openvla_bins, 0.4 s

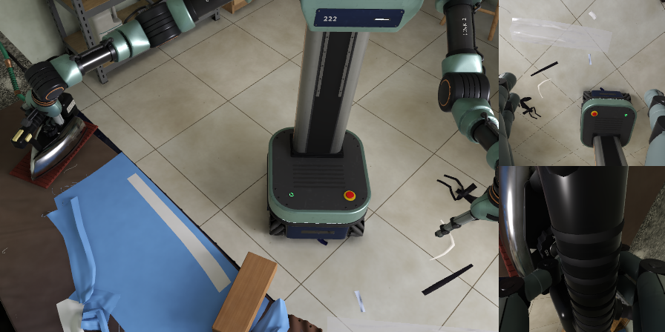R -571 -132 1266, -42 28 87, -83 -51 -23, 19, tips 0 -19 145, 12 17 146, -12 17 146. L 517 154 1054, 0 60 80, -100 -1 1, 126, tips 0 75 145, 12 -74 147, -12 -74 147. Camera 1044, 0 -60 -80

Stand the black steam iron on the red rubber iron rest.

132 120 113 128 128 128 84 128 124 128 128 132 128 128 133 128 128 128 128 128 128 128 255 128 128 128 128 128 128 128 128 128
